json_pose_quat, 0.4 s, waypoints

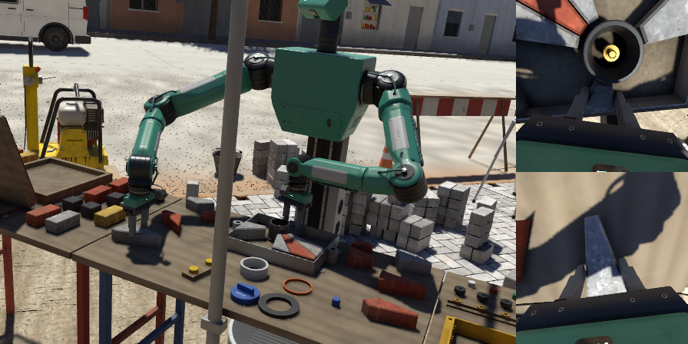R 649 -351 43, 0 -1 -100, 100 9 0, 56. L 312 40 55, 1 -1 -100, -28 -96 1, 44. Base. Camera 1891 610 748, -87 -39 -30, -44 89 9
{"right": {"position": [0.649, -0.351, 0.043], "rotation": [0.005, 0.674, 0.739, -0.002], "gripper": 0.056}, "left": {"position": [0.312, 0.040, 0.055], "rotation": [0.004, 0.990, -0.142, 0.006], "gripper": 0.044}, "base": [0.000, 0.000, 0.000]}

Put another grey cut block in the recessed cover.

{"right": {"position": [0.649, -0.350, 0.043], "rotation": [0.007, 0.670, 0.742, -0.001], "gripper": 0.046}, "left": {"position": [0.312, 0.040, 0.054], "rotation": [-0.002, 0.991, -0.137, 0.007], "gripper": 0.059}, "base": [0.000, 0.000, -0.001]}
